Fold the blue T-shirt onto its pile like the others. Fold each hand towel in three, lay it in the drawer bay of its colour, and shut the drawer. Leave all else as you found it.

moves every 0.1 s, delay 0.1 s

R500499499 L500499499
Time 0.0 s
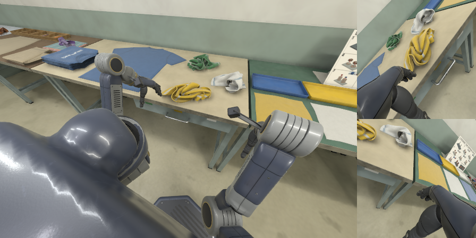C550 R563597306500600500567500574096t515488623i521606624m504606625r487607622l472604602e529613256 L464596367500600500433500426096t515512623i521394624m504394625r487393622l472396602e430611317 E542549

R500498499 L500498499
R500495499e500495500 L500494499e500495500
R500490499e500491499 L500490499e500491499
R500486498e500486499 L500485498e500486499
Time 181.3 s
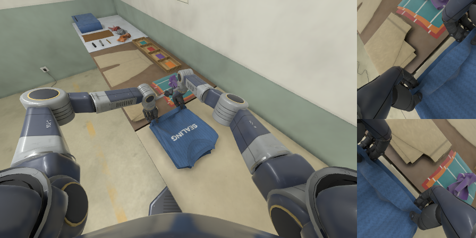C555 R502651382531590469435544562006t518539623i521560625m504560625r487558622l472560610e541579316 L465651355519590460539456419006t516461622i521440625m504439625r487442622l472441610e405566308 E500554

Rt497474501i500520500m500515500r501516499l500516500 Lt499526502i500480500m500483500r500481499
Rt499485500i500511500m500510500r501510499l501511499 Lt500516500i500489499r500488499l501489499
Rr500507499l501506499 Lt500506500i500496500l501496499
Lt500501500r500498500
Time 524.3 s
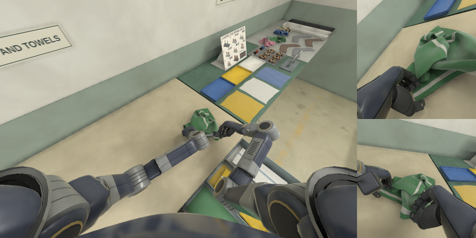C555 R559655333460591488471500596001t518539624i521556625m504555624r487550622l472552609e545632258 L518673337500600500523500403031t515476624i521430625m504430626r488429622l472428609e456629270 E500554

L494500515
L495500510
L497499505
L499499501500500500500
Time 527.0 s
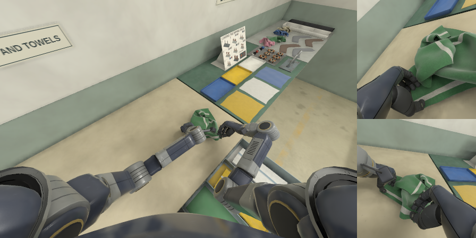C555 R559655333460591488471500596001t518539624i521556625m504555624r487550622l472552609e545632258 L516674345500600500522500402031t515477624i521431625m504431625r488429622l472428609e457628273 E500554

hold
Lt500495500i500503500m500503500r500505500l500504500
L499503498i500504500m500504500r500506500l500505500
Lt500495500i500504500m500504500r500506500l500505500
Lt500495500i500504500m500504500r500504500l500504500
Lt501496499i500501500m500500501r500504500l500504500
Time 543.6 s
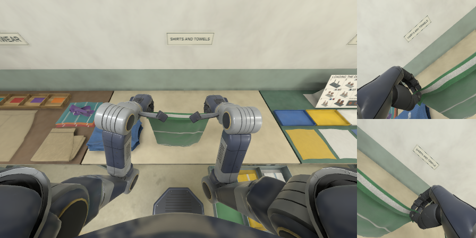C555 R530603332499597524495476597001t519540623i521556626m504555624r487550622l472552609e534629264 L467602332501597524494524403002t515458622i521441625m504440625r488446622l473443609e445629272 E500554

hold
hold
hold
hold
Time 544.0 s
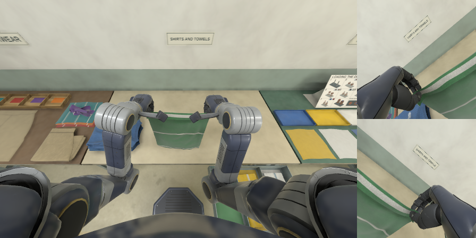C555 R530603332499597524495476597001t519540623i521556626m504555624r487550622l472552609e534629264 L467602332501597524494524403002t515458622i521441625m504440625r488446622l473443609e445629272 E500554

hold
hold
hold
hold
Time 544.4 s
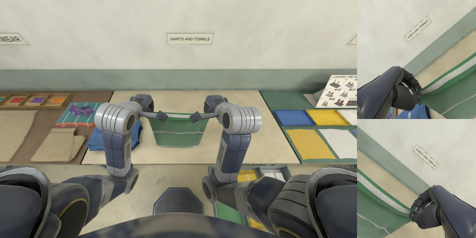C555 R530603332499597524495476597001t519540623i521556626m504555624r487550622l472552609e534629264 L467602332501597524494524403002t515458622i521441625m504440625r488446622l473443609e445629272 E500554

hold
hold
hold
hold
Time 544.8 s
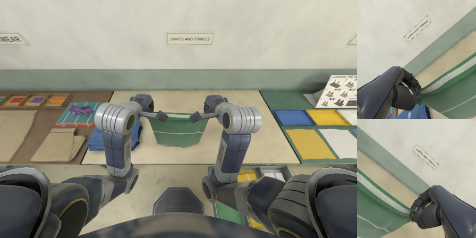C555 R530603332499597524495476597001t519540623i521556626m504555624r487550622l472552609e534629264 L467602332501597524494524403002t515458622i521441625m504440625r488446622l473443609e445629272 E500554

hold
hold
hold
hold
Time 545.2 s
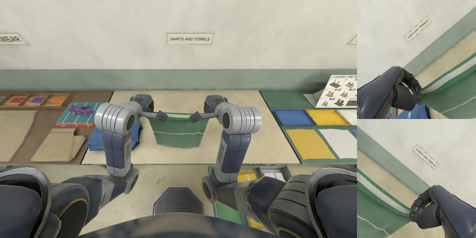C555 R530603332499597524495476597001t519540623i521556626m504555624r487550622l472552609e534629264 L467602332501597524494524403002t515458622i521441625m504440625r488446622l473443609e445629272 E500554

hold
hold
hold
hold
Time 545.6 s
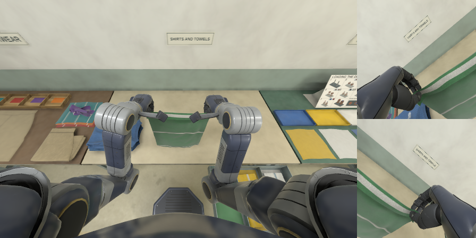C555 R530603332499597524495476597001t519540623i521556626m504555624r487550622l472552609e534629264 L467602332501597524494524403002t515458622i521441625m504440625r488446622l473443609e445629272 E500554

hold
hold
hold
hold
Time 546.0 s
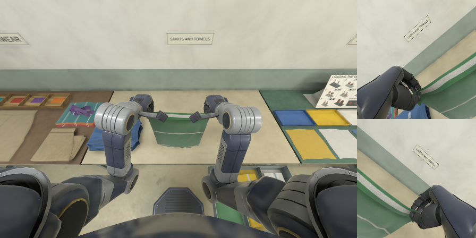C555 R530603332499597524495476597001t519540623i521556626m504555624r487550622l472552609e534629264 L467602332501597524494524403002t515458622i521441625m504440625r488446622l473443609e445629272 E500554

hold
hold
hold
hold
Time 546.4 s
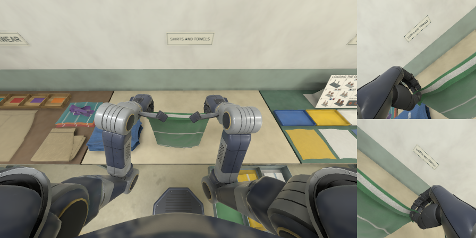C555 R530603332499597524495476597001t519540623i521556626m504555624r487550622l472552609e534629264 L467602332501597524494524403002t515458622i521441625m504440625r488446622l473443609e445629272 E500554

hold
hold
hold
R500500491 L500501491
R500502483499499500500 L500503482499499500500
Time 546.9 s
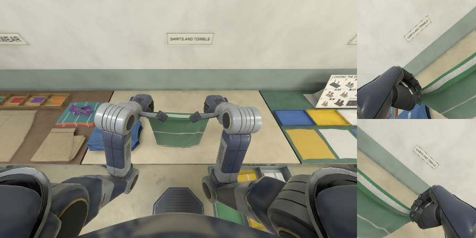C555 R530603332499597524495476597001t519540623i521556626m504555624r487550622l472552609e534629264 L467602332501597524494524403002t515458622i521441625m504440625r488446622l473443609e445629272 E500554

R499506475497499500500 L500507474497499500500
R499511470495499500500 L501512469496499500500
R499518473494499500500 L500520472494499501500
R499524481493500500500 L500526480493500501500
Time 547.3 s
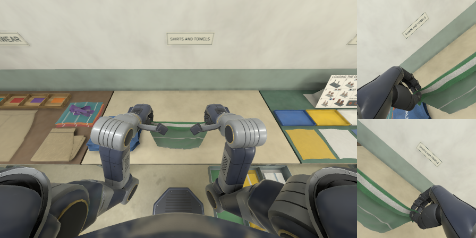C555 R529607321499598519494481598001t519540623i521556626m504555624r487550622l472552609e537631258 L468607321501598520495520402002t515458622i521441625m504440625r488446622l473443609e445631264 E500554

R500528497493500500500 L500528497493500500500
R501530513495500500500 L500529513494500500500
R500528523496500500500 L500527523496500500500
R500525526497500500500 L500524527497500500500
